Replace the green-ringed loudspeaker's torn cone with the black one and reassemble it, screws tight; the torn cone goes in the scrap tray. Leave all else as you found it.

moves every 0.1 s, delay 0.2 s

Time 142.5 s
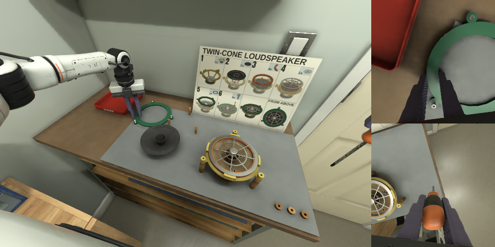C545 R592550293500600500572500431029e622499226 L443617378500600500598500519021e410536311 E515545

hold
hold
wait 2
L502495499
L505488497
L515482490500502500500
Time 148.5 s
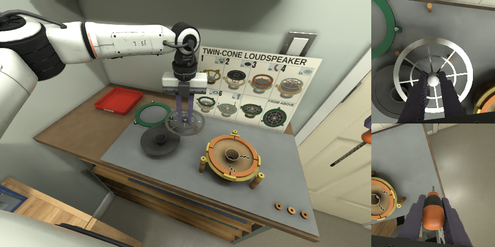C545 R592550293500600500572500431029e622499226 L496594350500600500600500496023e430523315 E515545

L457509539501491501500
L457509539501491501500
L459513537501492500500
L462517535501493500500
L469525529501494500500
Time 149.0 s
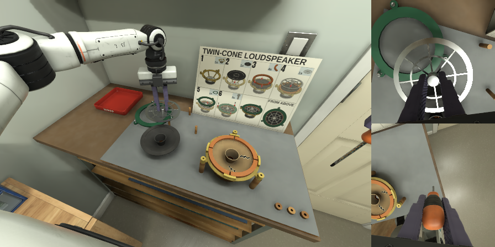C545 R592550293500600500572500431029e622499226 L472600372500600499599500512023e424529315 E515545

L478529520501495501500
L489525511
L497518504
L500511501500500500500
L500505500
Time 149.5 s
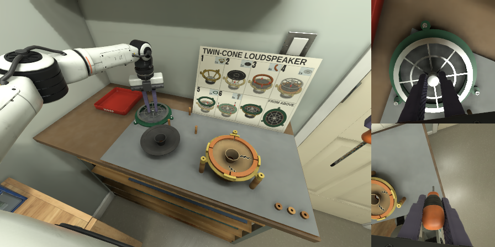C545 R592550293500600500572500431029e622499226 L462613381499600500598501519023e426536316 E515545

hold
hold
L500500500500500500517
hold
hold
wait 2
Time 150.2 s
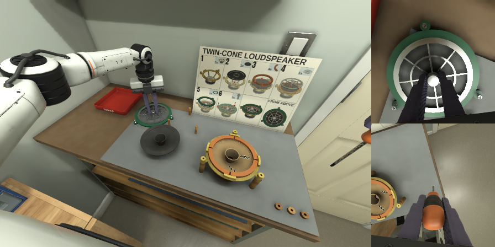C545 R592550293500600500572500431029e622499226 L462614381500600500598500519025e426537316 E515545

hold
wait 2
L501495499
L504489496
L510483486500499500500e490486497
L518479476500497500497e486481495
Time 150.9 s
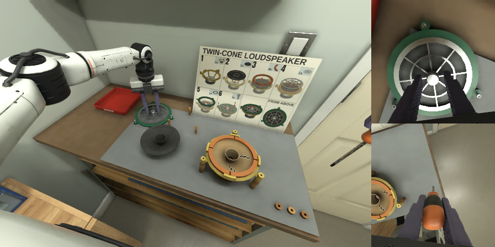C545 R592550293500600500572500431029e622499226 L463612381500600500598500519040e426536316 E515545

L526479467500496500500
L532482460499496500500
L534485457499496499500
L535487456499496499494
L535489456499496500500
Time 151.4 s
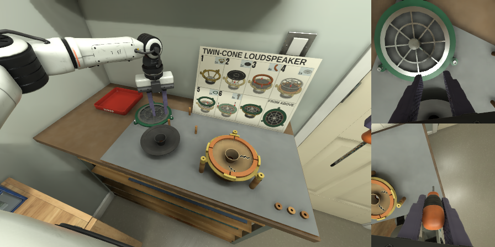C545 R592550293500600500572500431029e622499226 L477602362500600501597500526037e420527314 E515545

L536491456499496500500
L536491456499496500500
L535490456499496499497e515488501
L535490455499496499500
L535490456500496500500
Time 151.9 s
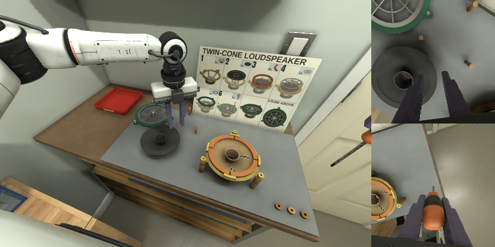C545 R592550293500600500572500431029e622499226 L496596338500600500594500533030e425522314 E515545

L536490456499495500500
L535490456499495499497
L534491457499496499500
L531492461500497500500e531489497
L524493470500497500500e525490496
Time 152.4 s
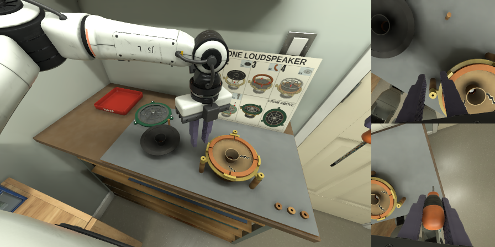C545 R592550293500600500572500431029e622499226 L515591313500600500591500541027e440516314 E515545

L516496481e516494497
L507498491
hold
L500500500
hold
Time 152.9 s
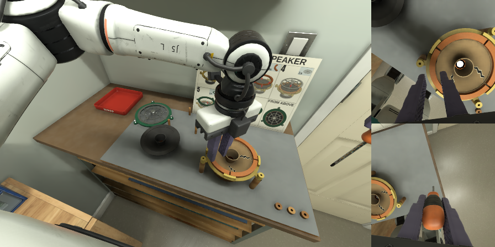C545 R592550293500600500572500431029e622499226 L523589304500600500590500543027e449513313 E515545

L500501500
L500506500
L500512500
L500518500
L500520500
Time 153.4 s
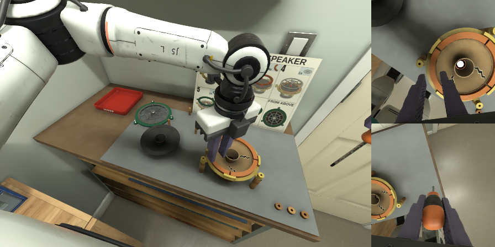C545 R592550293500600500572500431029e622499226 L523591304500600500590500543027e449514313 E515545

L500516500
L500511500
hold
hold
hold
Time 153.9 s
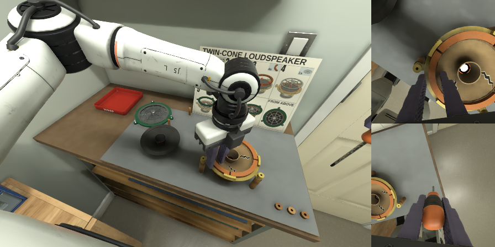C545 R592550293500600500572500431029e622499226 L523599304500600500590500543027e450518314 E515545

L500500500500500500481
hold
hold
hold
hold
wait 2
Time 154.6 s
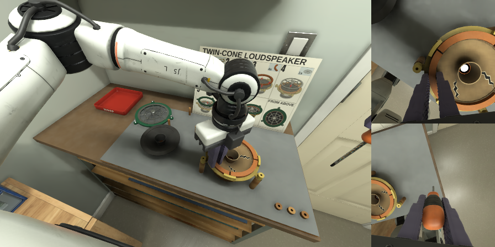C545 R592550293500600500572500431029e622499226 L523599304500600500590500543014e450518314 E515545

hold
L500494500
L499488500500499500500
L496482497500496500500
L490480493500491500500
L480487487500482500500
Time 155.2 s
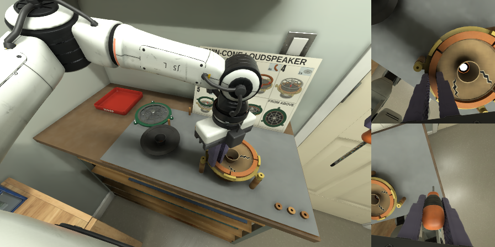C545 R592550293500600500572500431029e622499226 L522595304500600500589500545014e448516314 E515545

L471497481499473500500
L469506480499472500500e477490496
L474512482500475500500e482494497
L484519489500484501500e492503501
L493525495499493501500e501508503
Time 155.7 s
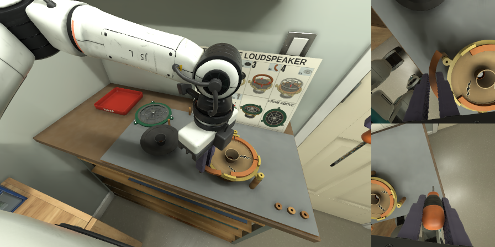C545 R592550293500600500572500431029e622499226 L510593295500600500565500576014e437510312 E515545

L498528499e503513505
L500529500e505515505
L500528500
L500526500
L500522500
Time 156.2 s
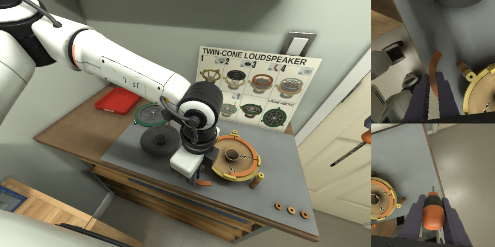C545 R592550293500600500572500431029e622499226 L507607293499600499556501583014e439517314 E515545

L500518500
L501511500
L500505500
hold
L500500500
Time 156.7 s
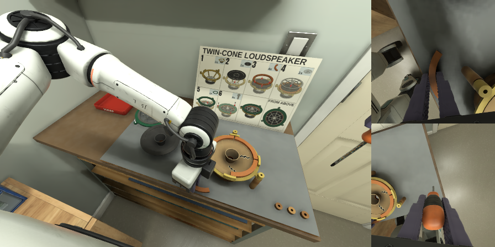C545 R592550293500600500572500431029e622499226 L507616293500600500556501583014e441521316 E515545

L500500500
hold
L500500500500500500512
hold
hold
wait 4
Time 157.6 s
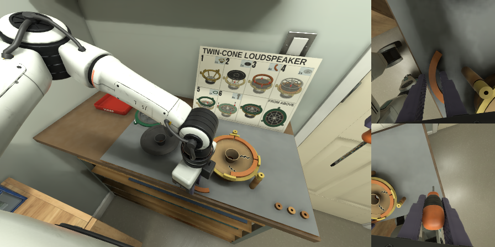C545 R592550293500600500572500431029e622499226 L507617293500600500556501583026e441522316 E515545

hold
L500495500
L500489500
L500480500
L500473500
L500468500
L501467500
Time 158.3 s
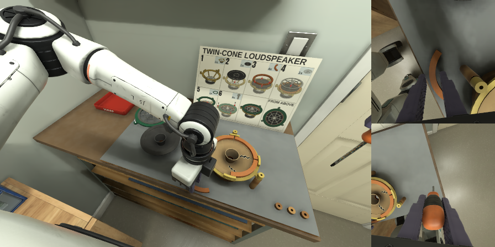C545 R592550293500600500572500431029e622499226 L507610293500600500556500583026e439517314 E515545

L504468502500502500500e498482494
L511470506500504500500
L524477513500507500500
L536485520500511500500
L543493525500514500500
